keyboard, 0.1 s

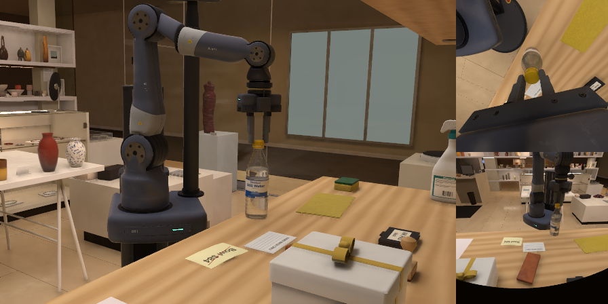R 86 144 1169, 1 100 0, 96 -1 29, 30. Camera 1276, 0 15 99, 100 -2 0

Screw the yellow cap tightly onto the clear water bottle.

> e2 x30
